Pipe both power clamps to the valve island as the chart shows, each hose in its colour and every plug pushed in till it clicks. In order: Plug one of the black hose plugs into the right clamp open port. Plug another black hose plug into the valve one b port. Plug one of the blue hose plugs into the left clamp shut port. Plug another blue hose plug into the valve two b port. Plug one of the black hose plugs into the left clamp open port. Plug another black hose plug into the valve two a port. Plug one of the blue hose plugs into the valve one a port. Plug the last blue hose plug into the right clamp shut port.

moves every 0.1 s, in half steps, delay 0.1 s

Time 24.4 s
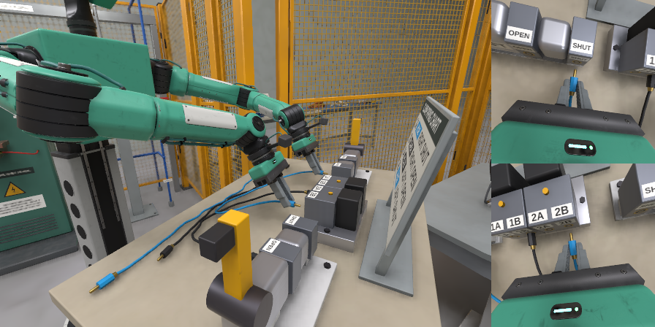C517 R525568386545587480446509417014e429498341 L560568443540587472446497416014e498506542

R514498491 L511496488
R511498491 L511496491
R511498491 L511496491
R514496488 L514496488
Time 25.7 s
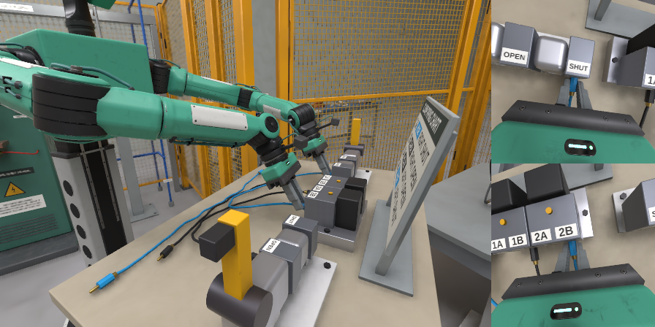C517 R531568382544588480445509417014e431499345 L566568439539588473447497415014e501507533

R493498502 L493498502
R493498502
hold
hold
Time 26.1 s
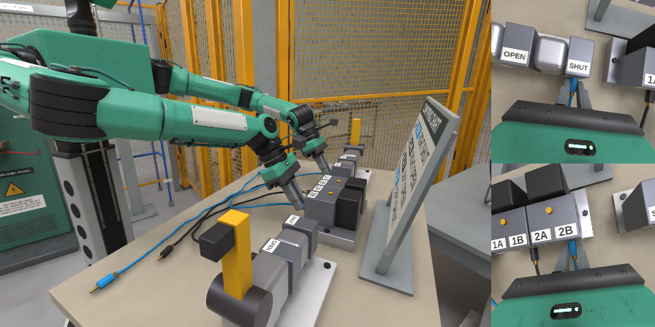C517 R531568382545587480445509417014e431498343 L566568439540587472447497415014e500507536

R496498499500500500516 L496498499500500500516
R496496499 L496494499
R489480503 L492482503
R478462509500502500500 L483466512
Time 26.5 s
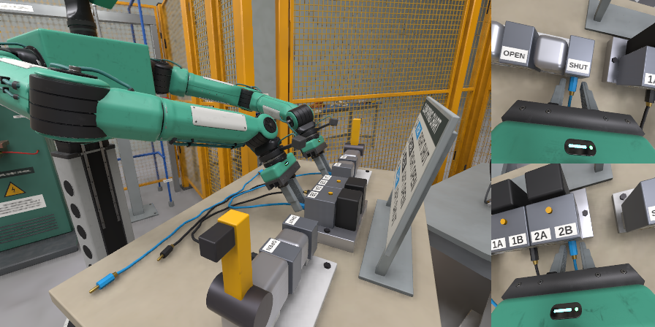C517 R531568382545587480445509417030e430498343 L566568439540587472447497415030e500507536

R455450507500510500500e492468479 L472454526500492500500
R434446500499518501500 L464448540500480500500
R426458490499528501500 L466458547500470500500
R429478485500536503500 L471474547501466501500
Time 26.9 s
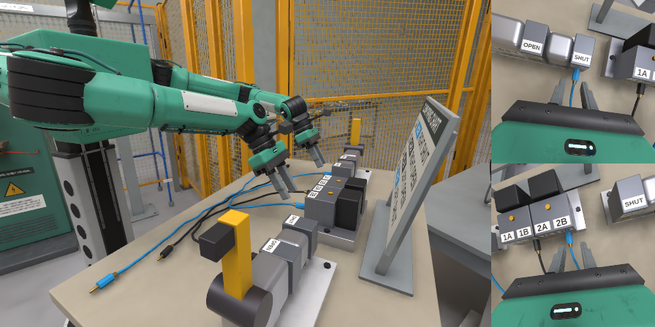C517 R522559384544587476440509421030e428492338 L561559445542587475453497412030e499503543

R433494480500540503500 L476488549501462501500
R434498476500540503503 L479494551501460501503e493492519
R434500476500540503500 L477496553501462501500
R433500475500540503503 L479496554503462500500
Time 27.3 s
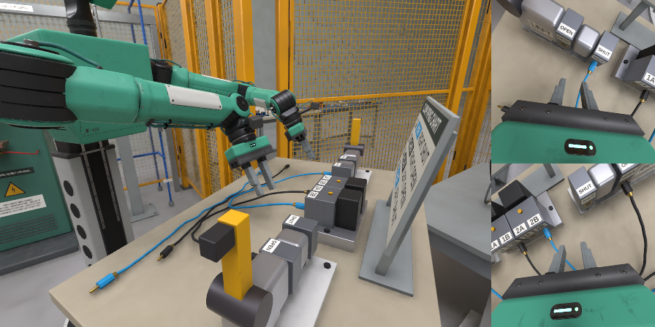C517 R508556380534587465420508441031e425491334 L555556456547588488480497402033e496502549

R432500476500538503500 L477500553503462500500
R433500475500538506500 L480500553501462501503
R434500473500540506500 L481500551501462501500
R434502476500540503504e486508486 L481498551500460500500
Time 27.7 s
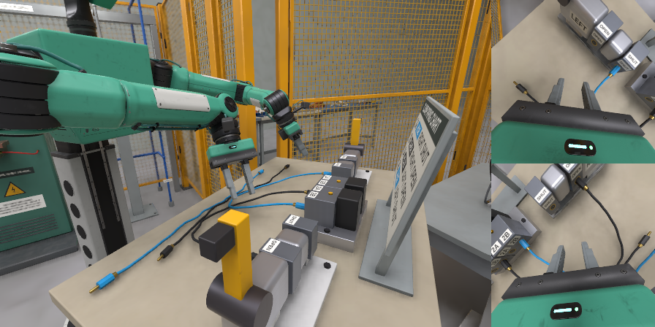C517 R493556375521588458406506466034e421493330 L551556468548588502509498400036e494501554

R433500475499540501500 L480498553500460500500
R433500475500540503500 L480500553503462500504
R434500473500540503500e478502479 L481500554503462500500
R434502473499538504500e483484481 L481498554501462501500
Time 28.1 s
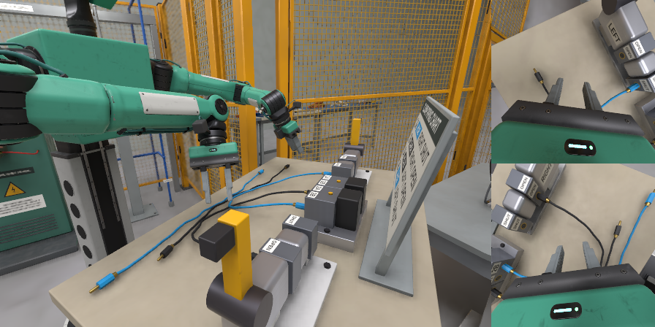C517 R479556370506588454400505496038e416495325 L548556479545588516537498407040e492501558

R434500473499538504500e483478481 L481498554501462501500
R434500473500538503500e480472478 L481502554501460501500
R436504472500540503500e474484475 L481508551501460501500
R437512473502540504500e474492478 L483514550501462501500
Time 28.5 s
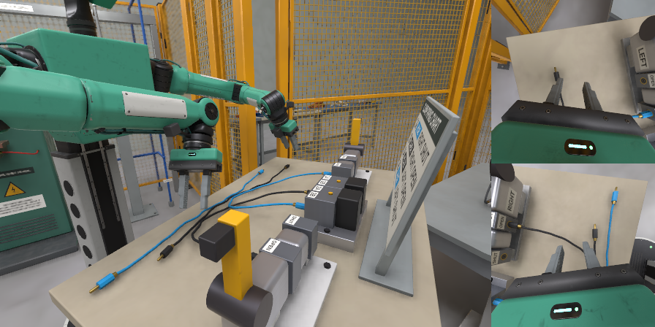C517 R465557364491588454403503525038e411491320 L544557492537588529563499422040e489500562

R440528476502538504500e475492479 L485528544501464501500
R449544479500534503500e471532484 L487542537501466501500
R467550488500520503500e476556491 L492546520501478499500
R484544493500508500500e489544500 L496538507501492499500
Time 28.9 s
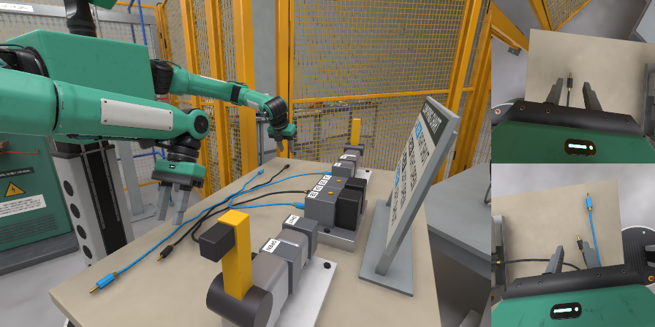C517 R454562360478588458413501549038e405492316 L541562501528588538580500440040e487502564

R496524499500502500500e497522503 L497520500
hold
R497500500 L497498500
hold
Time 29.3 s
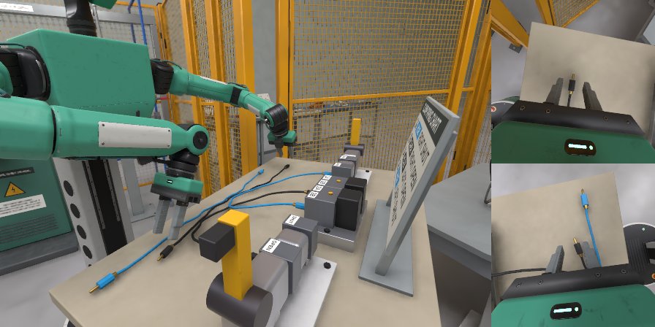C517 R451569358474588460416500554038e403498316 L541569502526588540584500446040e487504563

hold
hold
R497504503500494500500 L497504497
R494512506500488500500 L497512497
R493522507500478500500 L496522496
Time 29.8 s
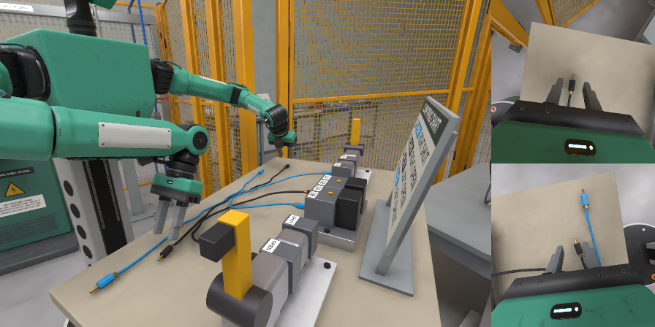C517 R451570359475588459415500553038e404498316 L541570502526588540584500446040e487504563

R493530507500470500500 L497530494500498500500
R494536506501476499500 L497534494
R494536503501488499497 L497534497500500500496
R496528502 L496526499
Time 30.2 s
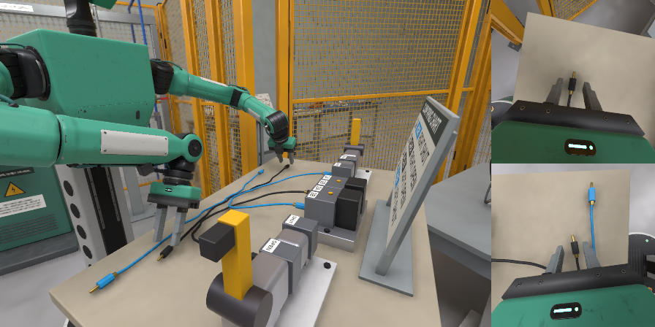C517 R450575360481588456408500538038e404501316 L541575501525588540585500447040e488507561

R497516500500498500495 L496514499499500499494
R499508499 L497506500e506496494
R497506500 L497504500500500500500e506498494
hold
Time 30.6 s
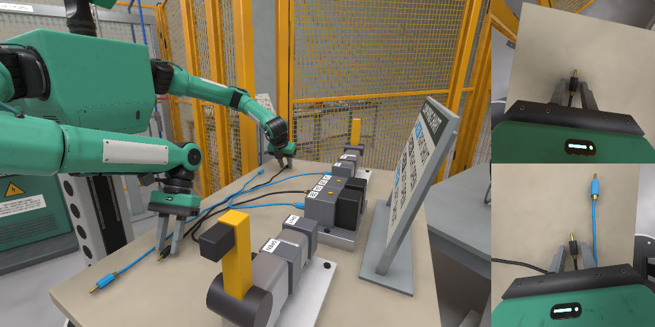C517 R450581360483588455406500535030e404503317 L541581501526588540585500447030e488508560

hold
hold
R497498497499500499470 L499496499500500500470
hold
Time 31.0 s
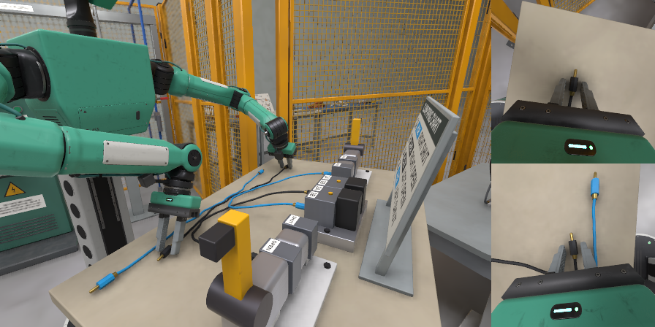C517 R450582360483588455406500535030e404503317 L541581501525588540585500447030e488508560

L499498499
L497498500
hold
hold
hold
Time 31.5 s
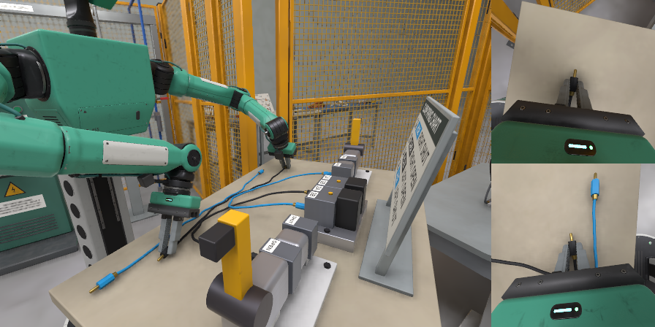C517 R450582360484588455406500535014e404503317 L541581501525588540585500447014e488508560

R497482500 L497486500
R497462500 L497474500500502500500
R501434501501494499500 L497454500500508500500
R506414506501486499500e504450493 L497440500500516500500
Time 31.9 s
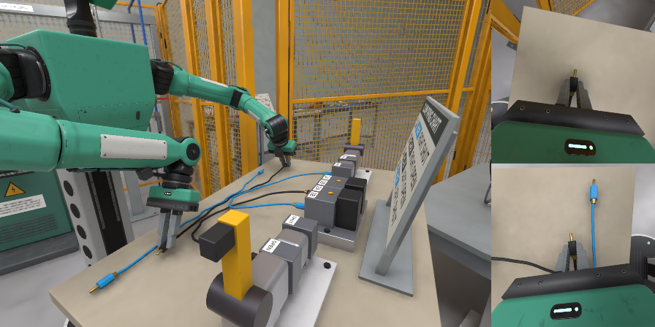C517 R450576360484588455406500534014e404501316 L541578501526588539584500445014e488507561

R519418512501478499500e514446500 L498438496500526500500
R532436519500470497500 L501446493500534500500
R549458527500466497500 L507452487501538499500
R560476533500466497500 L511456480500538500500
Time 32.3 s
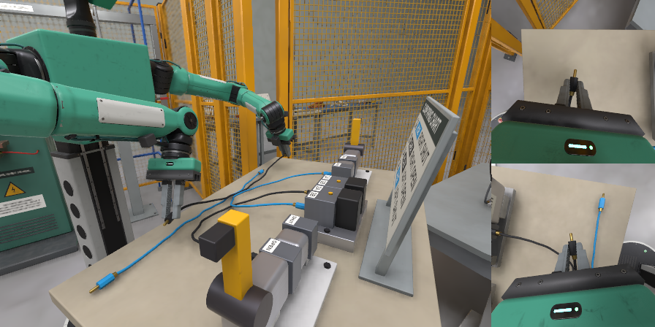C517 R454561363492588454402502519014e406491316 L541567501532588534573500431014e486502565

R563490535501468499500 L516466471500538500500
R564496537501468496500 L520472467500538500500
R566498535501466496500 L522482463499540499500
R564498534501466496500 L523490461499540499500
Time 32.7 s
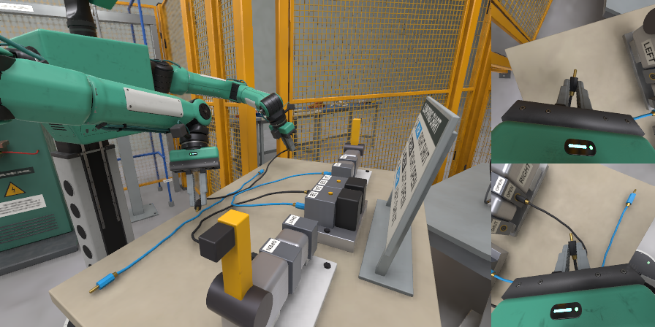C517 R471558372507589454400503491014e414488322 L546559494542588522546500411014e486499567

R563498535501466496500 L525494460500538500500
R564498537501466496500e530494532 L526496458500538500500
R566498535501468496500e528494529 L525498460499538499500
R564498534501468496500e525492526 L525498463499538499500
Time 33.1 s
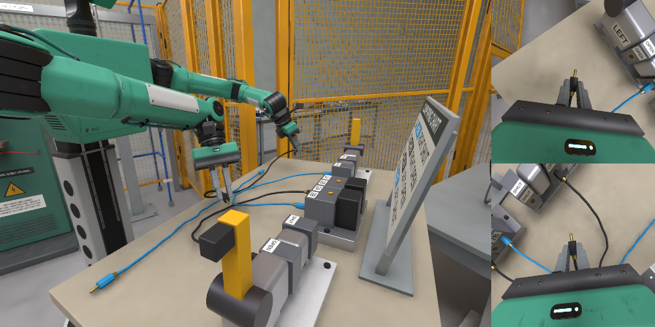C517 R484558378519588457405505469014e421487329 L551558486546588511522501402014e488499564

R563500535503466497500 L526498461500540500500e511500486
R564498534503466497500 L527496460500540500500e511496486
R564498534501466496500 L527496460499538499500
R564498534501466496500 L526500461499538499500
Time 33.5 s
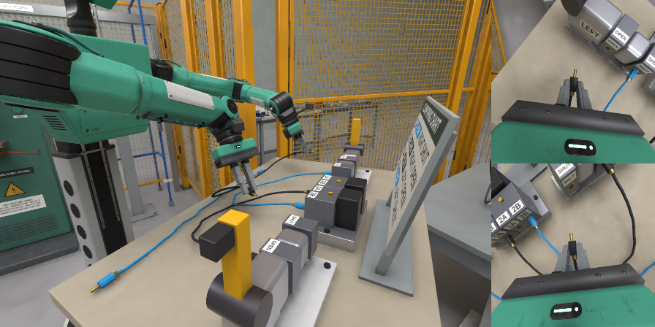C517 R501558387532588466418507443014e427486335 L558558477547588495488500401014e490498562

R566500532501468496500 L527502463500538500500
R566502532501468496500 L529506464500538500500
R566508530503466497500 L530514465499538499500
R568518524503468497500 L529522467499536499500
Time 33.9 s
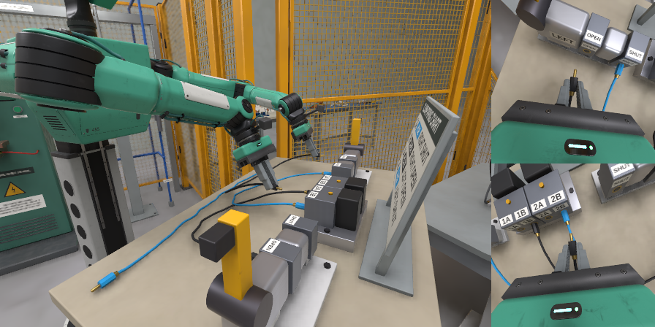C517 R514558393540588474432509427014e431487342 L564560470544588483463500407014e492500558

R558532511503480497500 L525528474500524500500
R544540500503490497500 L521528481500512500500
R525532494 L511520488
R510518496 L503510494
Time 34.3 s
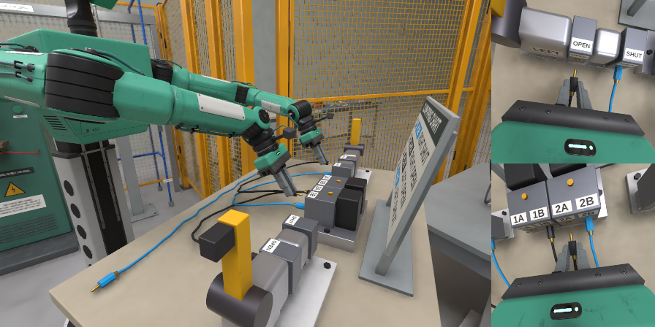C517 R529566396545588482446511417014e434492348 L571567464540588474446500416014e494503552

R500508497
hold
L497498500
hold
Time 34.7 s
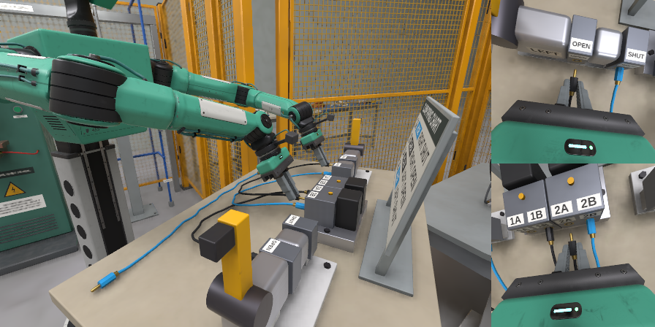C517 R529568396545587483446511417014e435494349 L571567463540588474446500416014e495503551

hold
hold
R496496499
hold
hold
R496498499
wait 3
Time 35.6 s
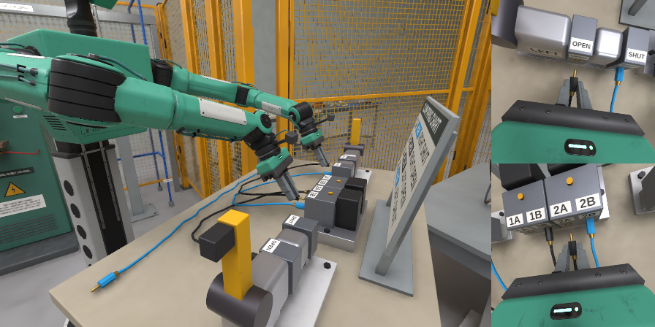C517 R529568395545587483446511417014e435494349 L571568463540588474446500416014e495503551

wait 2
R507498496 L506498494
R517500494 L511500488
R517500491 L512500487
R513498490 L510498490
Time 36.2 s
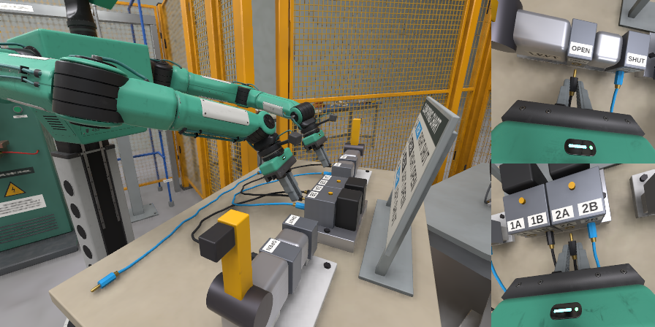C517 R531568395545587483446511417014e435494350 L573568462540588474446500416014e495504549

R513496490 L511496491
R511496491 L511494491
R514498488 L514496488
R518498487499502499500 L518496487
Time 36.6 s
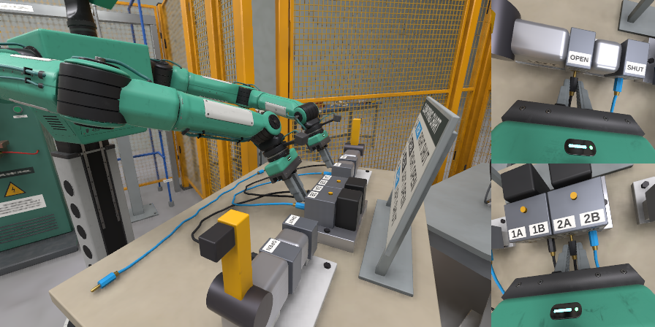C517 R535568392545588483446511417014e436495351 L576568460540588475446500416014e497504546

R525500482 L524496484
R525500482 L525496482
R522500483
L517498488
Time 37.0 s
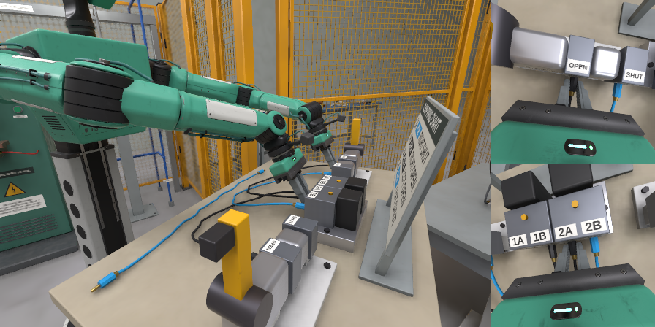C517 R537568391544588482445511417014e437496354 L578568459538589475446500416014e498505542

hold
R513500490 L513496490
R504500496 L504496496e499492507
R496498502 L496496502497500494500
R493498502 L493496502
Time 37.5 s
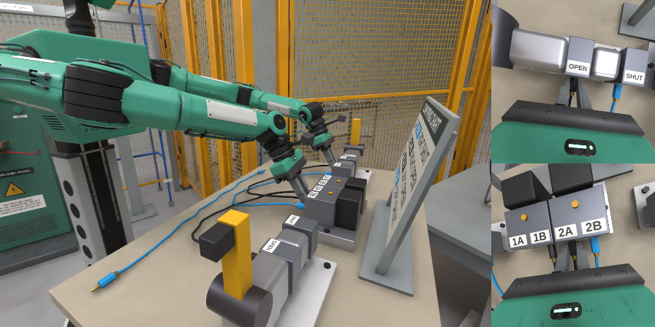C517 R537568391544588482445511417014e437496354 L578568458539589475446500416014e499504542

hold
hold
R496498499500500500516 L497496497500500500516
R496496499
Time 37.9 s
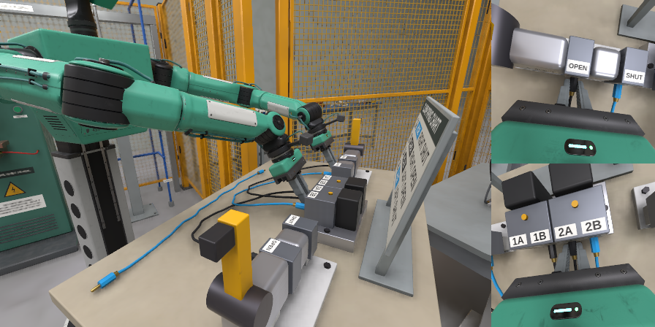C517 R537568391545587482445511417014e436495352 L578568458540588475446500416014e498504544

R489480503 L493486502
R476462508e498474487 L486474509
R449448501500502500500 L472460515499498499500
R425444492500508500500 L461452518499492499500
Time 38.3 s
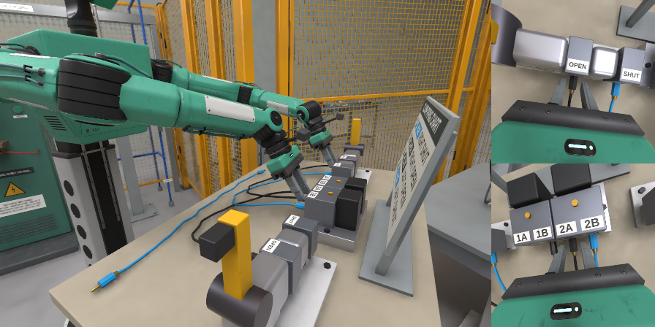C517 R535564392545587482445511417030e436492351 L577566459540588475447500415030e498503545

R412458477501518501500 L452454521500480500500
R410478464500530503500 L447466521501468501500
R413494458499536504500 L444480521501464501500
R416498458499536504500e474492467 L444490521500462500500
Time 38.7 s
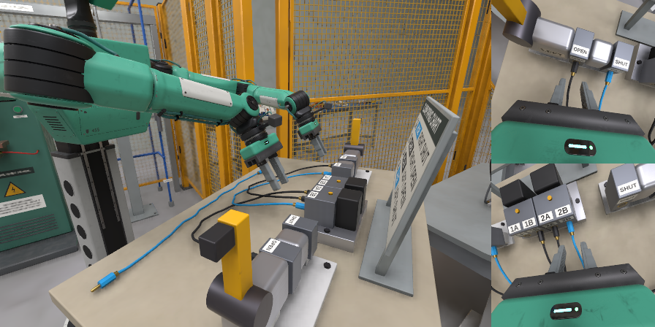C517 R517556388542587476435511425030e429486338 L567557464544588480459500409030e495500553

R416500458499538504500e472494465 L443496523500460500500
R414500457500538503503e471496464 L441498521500460500503
R413504455500538506500 L441502521500462503500e497512503
R417498454499538504500 L444496518500462503500e499498501
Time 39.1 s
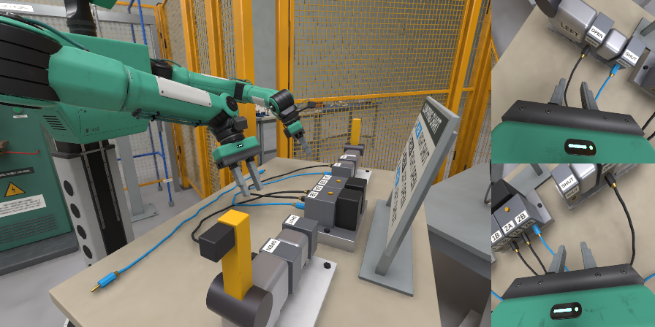C517 R499556379532588466417509445033e422484330 L555556469547588494488499401033e492500557

R416500455499538504500 L442498520501462501500e500500497
R414502457500538506504 L442500520501462501504e501506496
R416500455500538503500 L442498520500460500500
R416502455500538503500 L444500521500460500500
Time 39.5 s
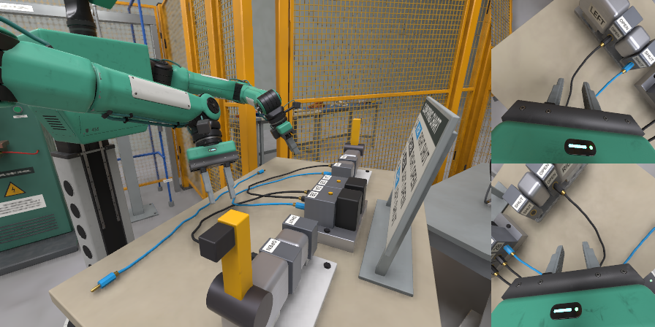C517 R483556371521589459406507467037e415483323 L545556473547588505513499401037e492500558

R414502454499536504500 L444498521501462501500
R416500455499536504503 L444498521501462501503
R416500455499538504500 L445498520501462501500
R417500454500538506500 L445500520501462501500
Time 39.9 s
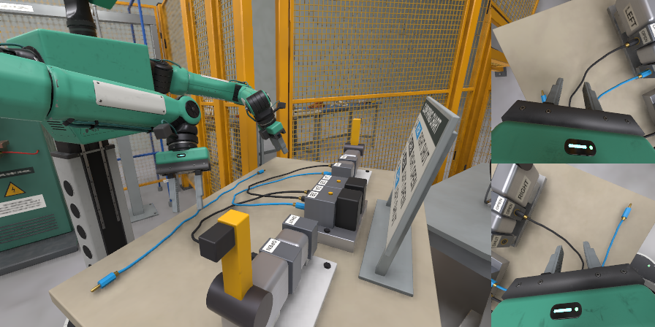C517 R463556360506589455400505498040e404485314 L531556478542588520545499411040e491502558

R417502454500538506500 L445502520499460501500
R415502452499538504500 L445504522500460500500
R416502455500536503500 L448510522501462501500
R418508455500536503500e433504472 L451520519501462501500
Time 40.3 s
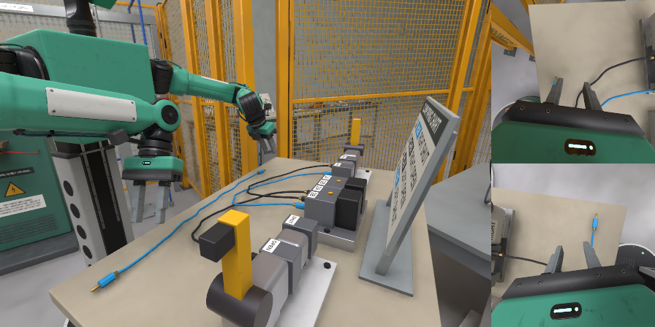C517 R447557352492589455403502523040e391487307 L521557482535589530567499426040e491504558

R423528459499532504500e437510476 L459536516500466503500
R433548463499526504500e449518484 L472548512499472501500
R460552478499516501500 L483544506500484500500
R484546493 L493532502e503508491
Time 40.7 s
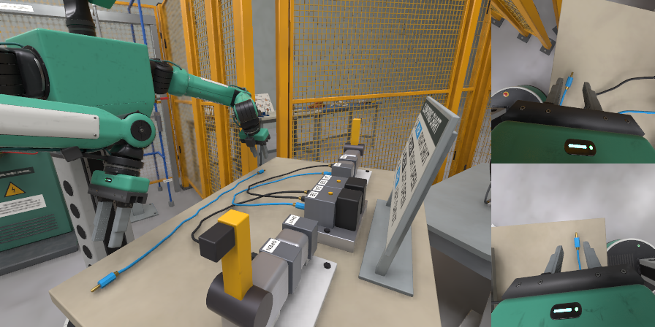C517 R430561343479589459411500546040e377490302 L512563486525589538584500446040e489509557

R497526500500500500500
L499502501
hold
hold
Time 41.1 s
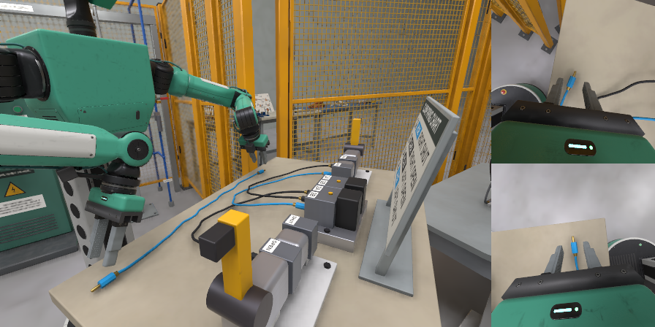C517 R427570341476588460414500550040e376493302 L511569487523589539587500450040e490510557

hold
hold
L500500500
R500498503
hold
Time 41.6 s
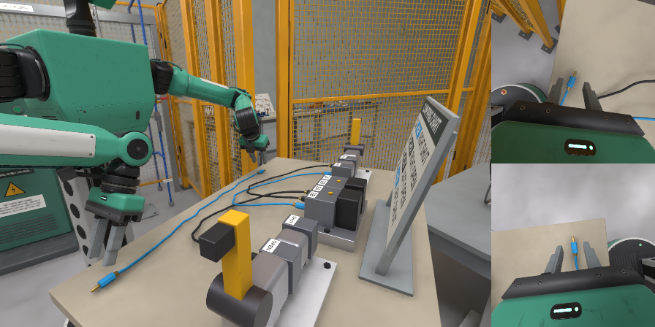C517 R427569341477588460414500550040e376493302 L511569487523589539586500450040e490510557

hold
hold
R499506499 L499504501500506500500
R499514499 L497512503500514500500
R499522499 L499522504500524500500
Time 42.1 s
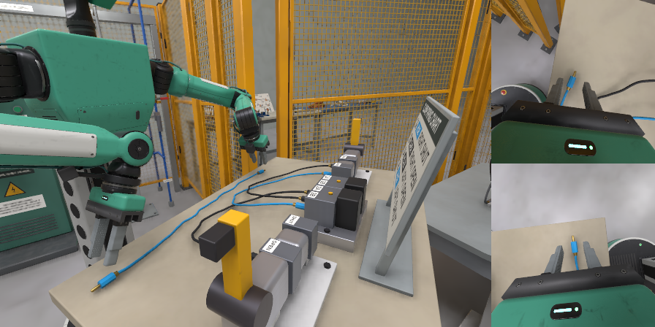C517 R427570341477588460414500550040e376493302 L511570487524589539586500448040e489510557

R499530499500502500500 L499528504500530500500
R497536500 L499534504500524500500
R499536501501500499496 L499536504500516500496
R500528500 L499528501
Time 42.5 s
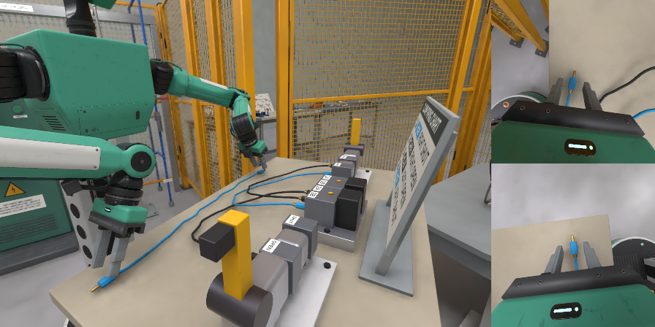C517 R427577340476588460414500551040e377497303 L511576487530589534575500433040e488510560

R497518500500500500494 L499516499499502499494
R497510500 L497508500
L497504500
R499502501 L499502501
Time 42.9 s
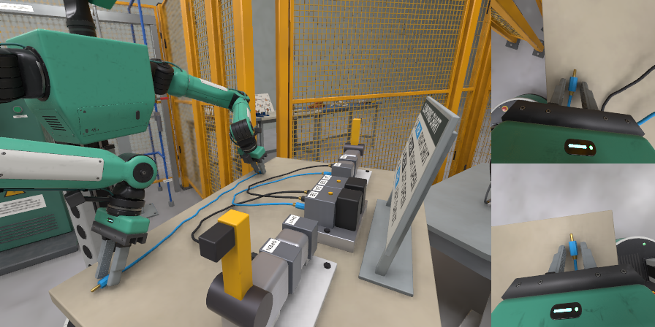C517 R427581340476588460414500551030e377499303 L511581488532589533572500431030e487512560

hold
hold
R497498500500500500470 L497498500500500500470
hold
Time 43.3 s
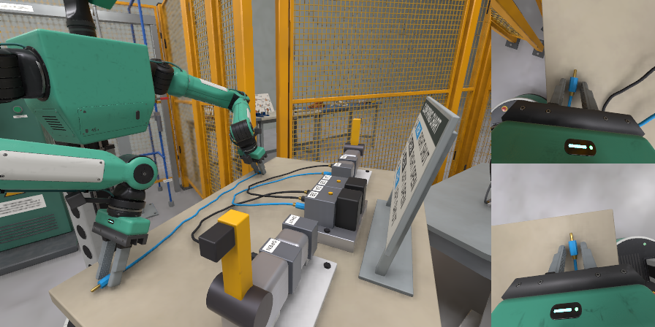C517 R427582340476588460414500551030e378499303 L511581488532589533572500431030e487512560

hold
hold
hold
hold
R499486499 L499486499
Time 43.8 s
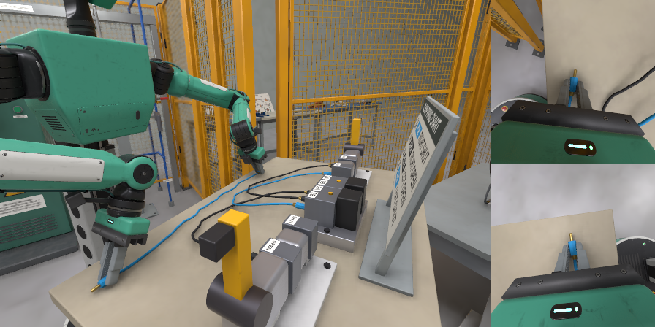C517 R427582340476588460414500551014e378499303 L511581488532589533572500431014e487512560

R499468499 L500470500
R499442501500494500500e496470493 L499444501500504500500
R503422503500488500500e497456492 L499424499500512500500
R513420507499478499500e503458494 L503422486499522499500
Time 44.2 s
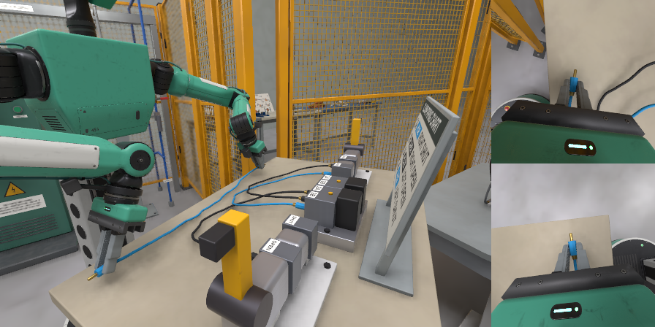C517 R427573341477589459412500548014e376496302 L511573487532589532570500429014e487509561

R527432512499466499500e514464500 L508432474499530499500
R546450516500462500500e531472508 L513450457497534500500
R561468520500462500500e541480512 L519466446497534500500
R567486523500462500500e550484517 L521482437497534500500
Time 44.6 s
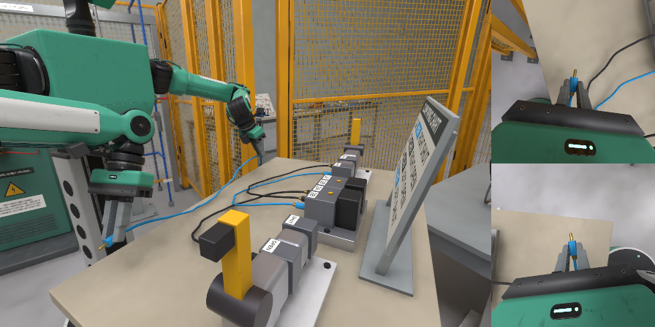C517 R435559343489589455403500525014e379488302 L513560480539589522552498415014e489504561

R568494524501460499500e546492519 L521492434497534500500
R568498524501460499500e541496517 L521496434497536497500
R567498525500462497500e541492517 L520496433496536499500
R568498524500462497500 L521498434497534500500
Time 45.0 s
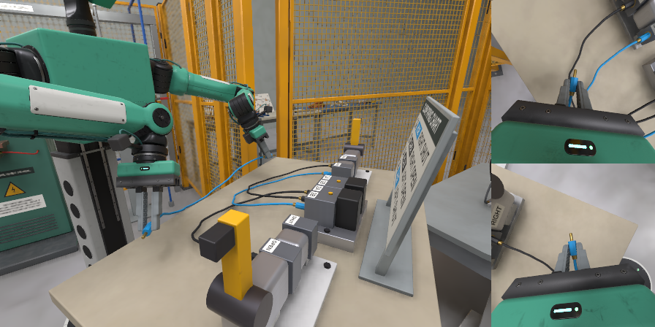C517 R451559348502589454400500495014e389485306 L518558466543590510528497404014e493504554

R570498522501462499500 L524496434496534499500e516500463
R568500521501462499500 L524498434496534499500e515496467
R568500521500460497500 L523498433496536499500
R568498521500460497500 L521498434497536500500
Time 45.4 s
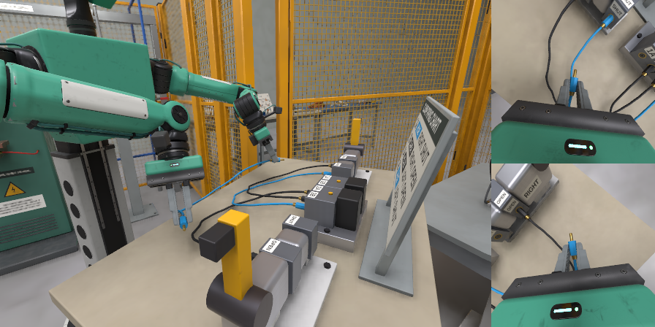C517 R467559353516589457406501467014e398483310 L524558451544590496502495400014e496505547

R568498521501462499500 L523498436497534500500
R568498521501462499500 L524498434496534499500
R568498521501462499500 L524498434496534499500
R570500520501460499500 L524500434496534499500
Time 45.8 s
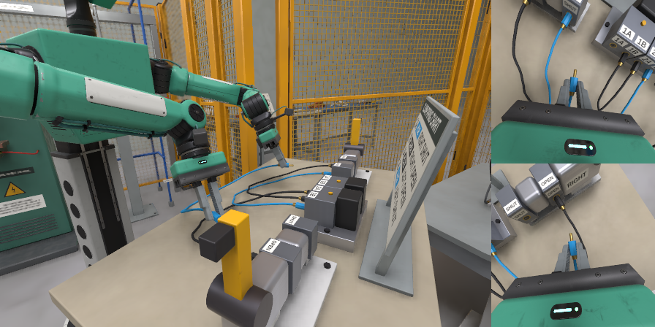C517 R480559357527589463417501444014e404483314 L529558438542589485479493402014e499506539

R570502517500460497500 L525504436496536499500
R570512514500462497500 L530514437497534500500
R568524510501466499500e526512522 L533524440497530500500e510508455
R554534502501478499500 L527530454499520499500e508508460
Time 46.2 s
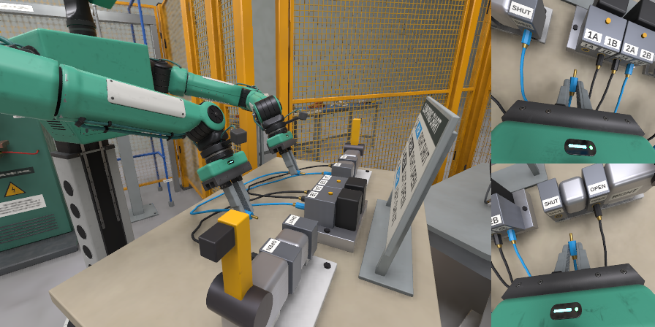C517 R498561361538589474440502420014e409484318 L536561422535589471452491413014e502507531

R537536494 L521532473499508499500
R518526493 L512524487
R506514497 L506512494
R499506499 L500504500
